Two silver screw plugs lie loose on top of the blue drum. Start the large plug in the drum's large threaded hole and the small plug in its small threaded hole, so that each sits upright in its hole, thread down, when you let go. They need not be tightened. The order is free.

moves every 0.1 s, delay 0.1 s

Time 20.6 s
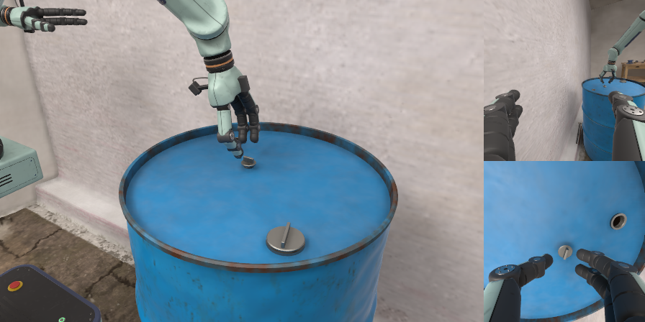C528 R500600453518598502538491592040t500468677i515531678m485531678e419480439 L358551583598507482481502402152t500592677i515409678m485409678e252477555

R506515501498500514500
R503511501499500510500
R501509500
R500509499
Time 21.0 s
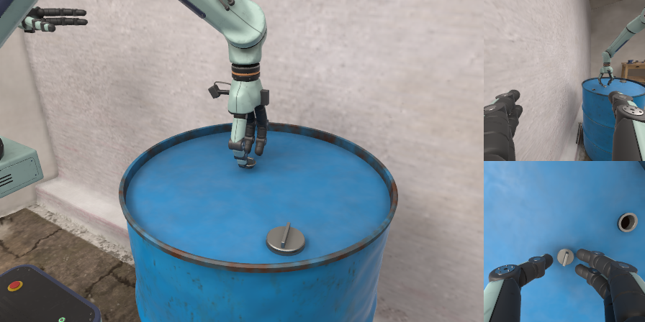C528 R502606453500600500538500592040t500468677i515531678m485531678e428489444 L358551583598507482481502402152t500592677i515409678m485409678e252477555

R499508500
R499506501
R500505500
R500504500
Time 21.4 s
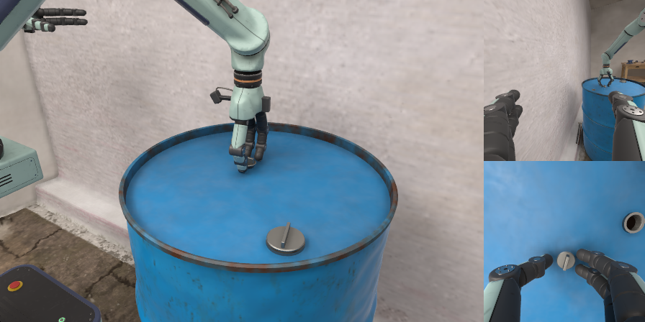C528 R502609453500600501538500592040t500468677i515531678m485531678e429490444 L358551583598507481481502402152t500592677i515409678m485409678e252477555

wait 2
Rt500499500
R500501500500500500500t500501500i500499500m500499500
Rt500505500i500496500m500495500
hold
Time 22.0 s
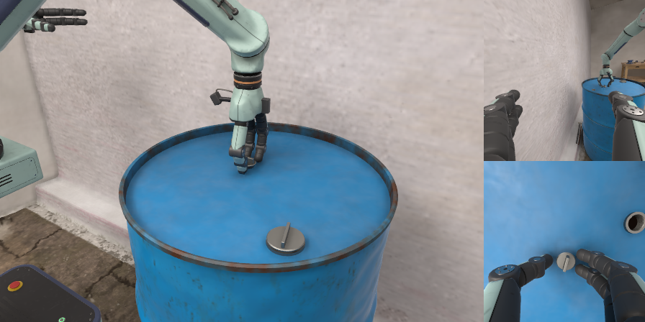C528 R502609453500600500539500592040t500468676i515530678m485531678e429490444 L358551583598507482481502402152t500592677i515409678m485409678e252477555

Ri500496500
Rt500505500i500496500m500495500
Rt500505500i500496500
Ri500496500m500495500
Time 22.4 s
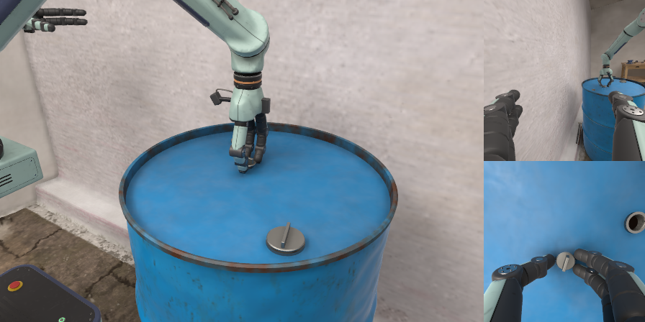C528 R502609453500600500539500592030t500473677i515526678m485526678e429490444 L358551583598507481481502402152t500592677i515409678m485409678e252477555

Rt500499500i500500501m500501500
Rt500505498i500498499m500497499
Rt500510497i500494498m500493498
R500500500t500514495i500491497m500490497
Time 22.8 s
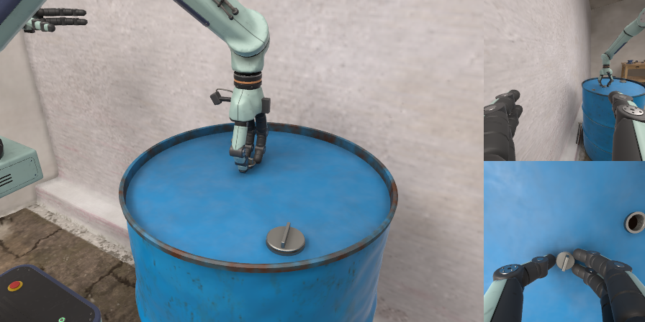C528 R502609453500600500539500592027t500475676i515524678m485525678e429490444 L358551583598507482481502402152t500592677i515409678m485409678e252477555

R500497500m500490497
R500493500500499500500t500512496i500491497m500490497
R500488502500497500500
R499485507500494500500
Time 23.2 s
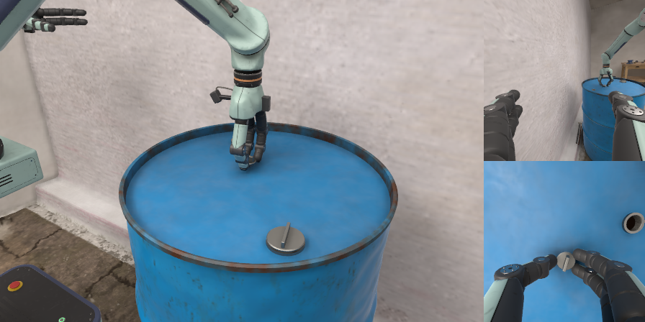C528 R502607454500600500537500593020t500479675i515521677m485522677e428489444 L358551583598507482481502402152t500592677i515409678m485409678e252477555

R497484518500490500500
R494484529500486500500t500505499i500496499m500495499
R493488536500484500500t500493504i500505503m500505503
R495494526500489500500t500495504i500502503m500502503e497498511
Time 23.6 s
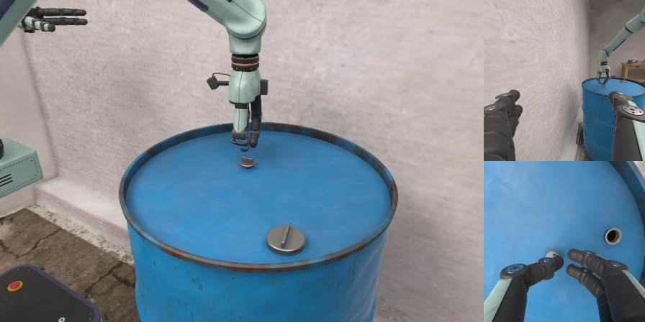C528 R500601464500600500519500598005t500487673i515515675m485514675e425487446 L358551583598507482481502402152t500592677i515409678m485409678e252477555

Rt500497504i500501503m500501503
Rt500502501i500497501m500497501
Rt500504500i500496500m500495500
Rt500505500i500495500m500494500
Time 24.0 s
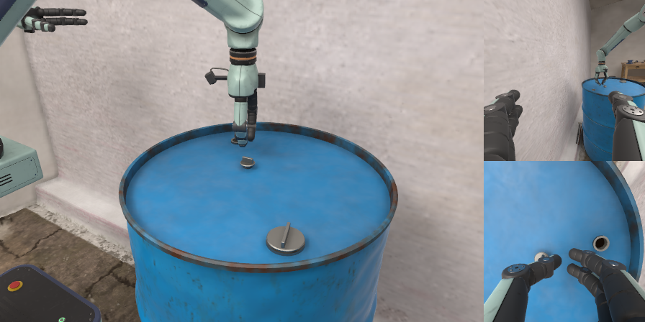C528 R500600467500600500515500599008t500485676i515516678m485515678e425487448 L358551583598507481481502402152t500592677i515409678m485409678e252477556

Ri500495500m500495500
Rt500501500i500499500m500498500
R500499498t500494500i500504500m500506500
R500499496t500490500i500509500m500510500
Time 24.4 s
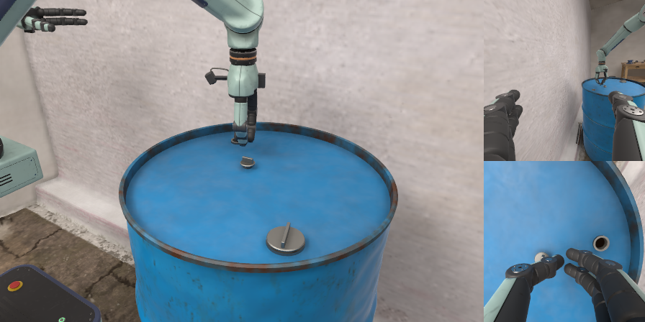C528 R500600467500600500516500599003t500487676i515513678m485511678e425487447 L358551583598507481481502402152t500592677i515409678m485409678e252477556

R501498493t500487500i500511500m500513500
R502497489t500488500i500512500m500513500
R502497486t500488500i500512500m500512500
R502499486
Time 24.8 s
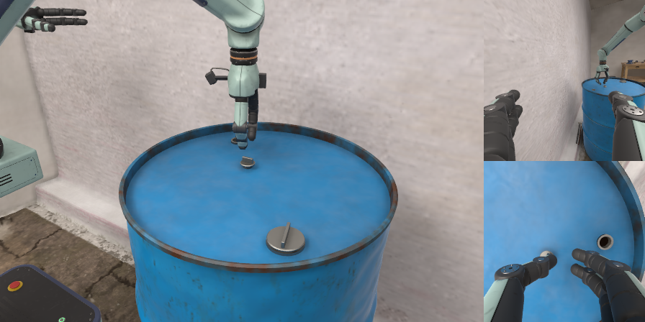C528 R500599462500600500516500599032t500472676i515526678m485526678e425486445 L358551583598507481481502402152t500592677i515409678m485409678e252477556

R502500486
R502501487
R502503486
R502505487
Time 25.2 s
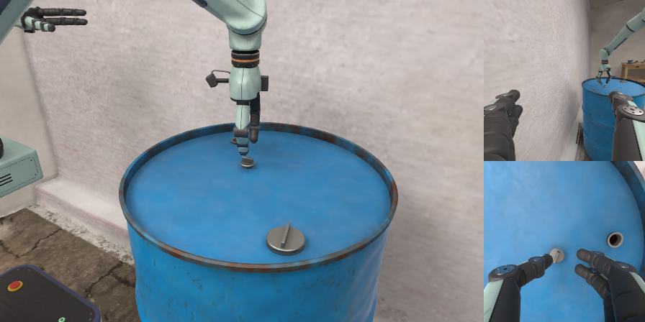C528 R501600457500600500516500599041t500468677i515531678m485531678e425486443 L358551583598507481481502402152t500592677i515409678m485409678e252477556

R502506489
R501506493
R500507496
R500510499
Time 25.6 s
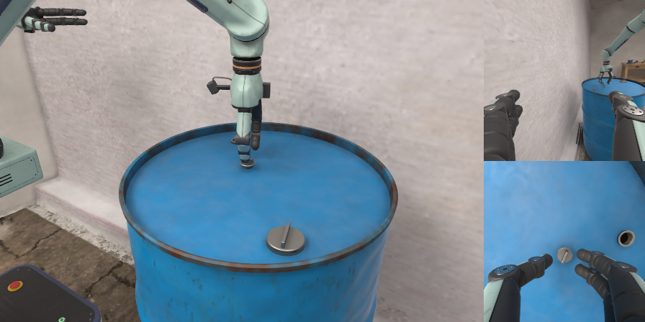C528 R501602453500600500516500599041t500468677i515531678m485531678e426487442 L358551583598507481481502402152t500592677i515409678m485409678e252477556

R500513500
R500514500
R500512500
R500509500
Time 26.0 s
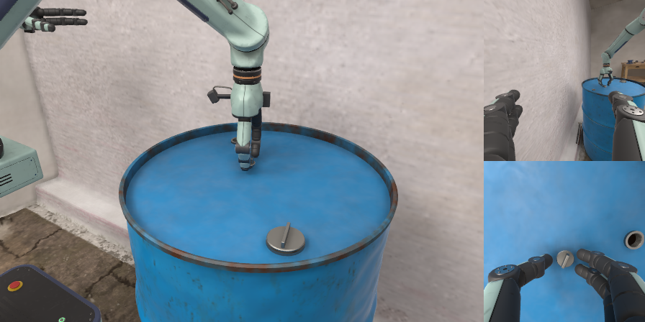C528 R501608453500600500516500599041t500468677i515531678m485531678e428489443 L358551583598507482481502402152t500592677i515409678m485409678e252477556

R500506500
R500504500
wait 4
Rt500501500i500498500m500498500
Rt500505500i500495500m500495500
hold
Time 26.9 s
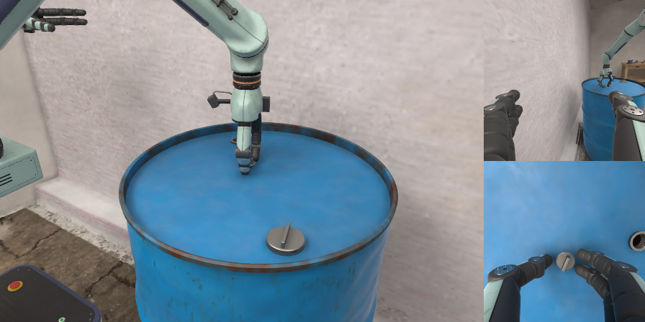C528 R501609453500600500516500599040t500468676i515531678m485530678e429490443 L358551583598507481481502402152t500592677i515409678m485409678e252477556

Ri500495500m500495500
Rt500505500i500495500m500495500
Ri500495500m500495500
Rt500505500i500495500m500495500
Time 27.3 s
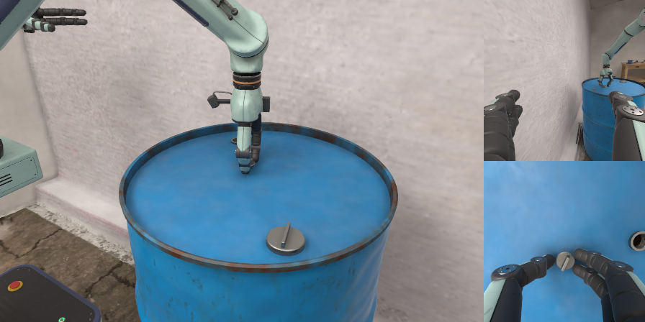C528 R501609453500600500516500599030t500472677i515525678m485525678e429490443 L358551583598507481481502402152t500592677i515409678m485409678e252477556

Rt500502500i500499500m500499500
Rt500507498i500496499m500496499
Rt500512496i500493497m500492497
Rt500513496i500491497m500491497
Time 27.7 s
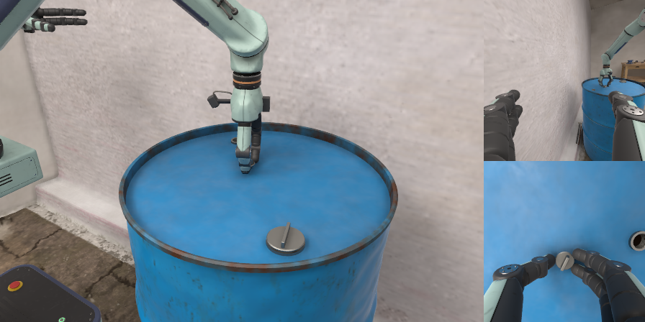C528 R502609453500600500516500599027t500474676i515523678m485523678e429490443 L358551583598507481481502402152t500592677i515409678m485409678e252477556

Rt500513496i500490497m500490497
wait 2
R499498501
R499494501500499500500
R500489502500497500500
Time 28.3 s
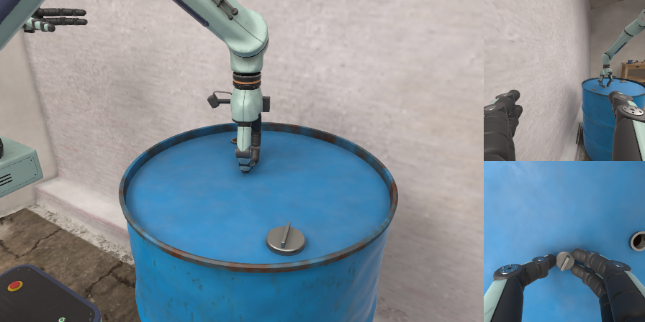C528 R501609453500600500515500599026t500474676i515523678m485523678e428489443 L359551583598507482481502402152t500592677i515409678m485409678e252477556

R499485506500494500500
R497483518500490500500
R495483530500486500500
R494487537500484500500
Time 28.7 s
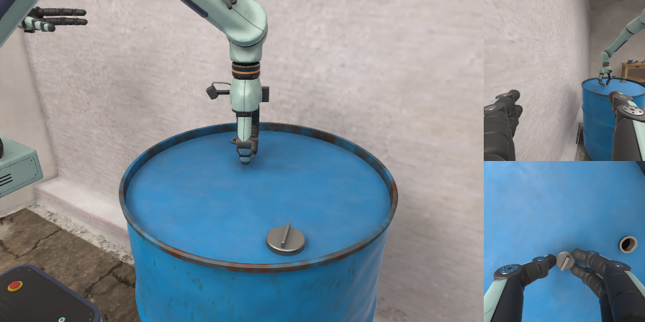C528 R501603458500600500504500600026t500474676i515523678m485523678e426487444 L359551583598507482481502402152t500592677i515409678m485409678e252477556

R493493539500484500500
R493498540500484500500
R493500539500484500500
R494502537500485500500
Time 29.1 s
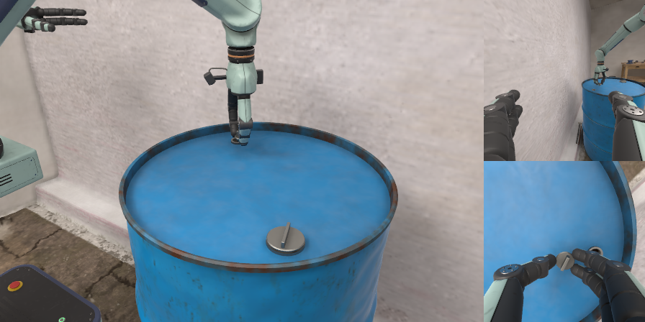C528 R498600475500600500481500598026t500474676i515523678m485523678e425487449 L359551583598507482481502402152t500592677i515409678m485409678e252477556

R494503533500487500500
R496503524500490500500
R497503514500494500500
R499502506501497500500
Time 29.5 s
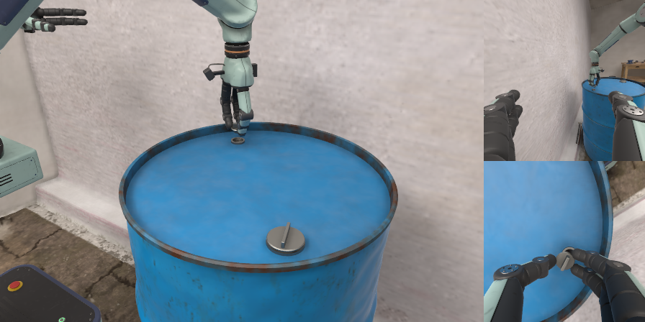C528 R496601487500600500464501593026t500474676i515523678m485523678e426489454 L358551583598507482481502402152t500592677i515409678m485409678e252477555

hold
R500499500
hold
hold
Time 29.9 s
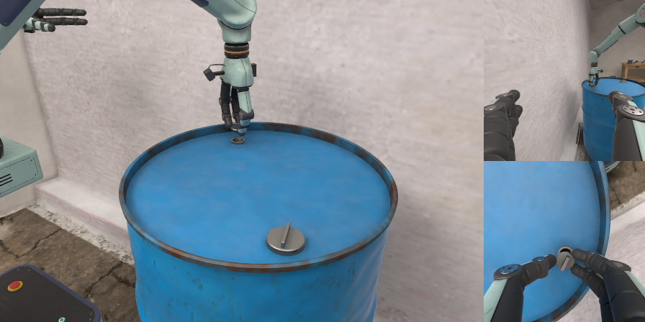C528 R496602488500600500462500593026t500474676i515523678m485523678e426489453 L358551583598507481481502402152t500592677i515409678m485409678e252477556

hold
R500504500
R500507500499500500500
R500511501
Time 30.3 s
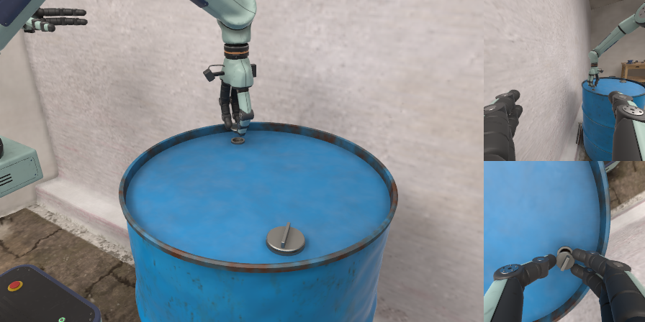C528 R496603488500600500462500593026t500474676i515523678m485523678e426490454 L358551583598507482481502402152t500592677i515409678m485409678e252477556

R500513501
R500512500
R500509500
R500506500
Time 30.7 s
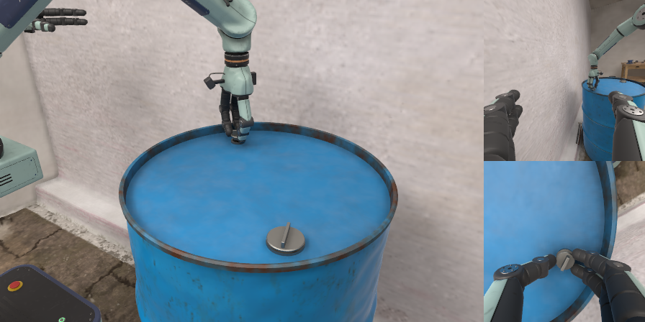C528 R496608488500600500462500593026t500474676i515523678m485523678e428492455 L359551583598507482481502402152t500592677i515409678m485409678e252477556

R500504500500502500500
R500502499500511500500
R499501499500522500500
R499501500500533500500
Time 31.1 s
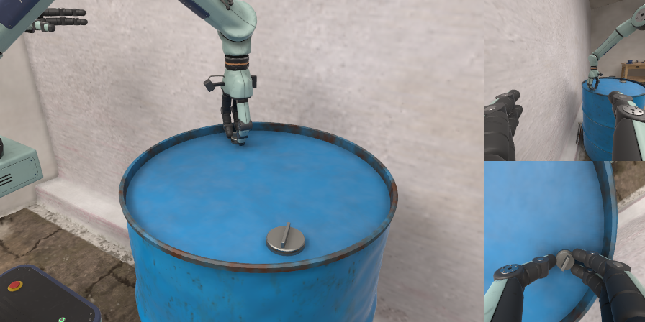C528 R496609488500600500478500597026t500475676i515523678m485523678e428492456 L358551583598507482481502402152t500592677i515409678m485409678e252477556

R499501500500542500500e495499513
R499501500500547500500
R499501500500548500500
R499501500500549500500
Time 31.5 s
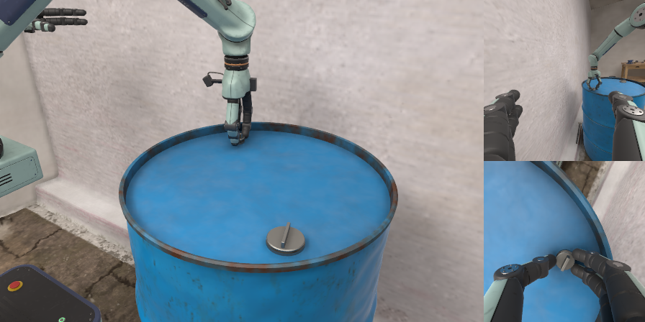C528 R496609488500600500541500591026t500475676i515523678m485523678e426492462 L358551583598507482481502402152t500592677i515409678m485409678e252477556

R499501500500550500500
R499501500500550500500
R499501500500550500500e493503519
R499501500500551500500
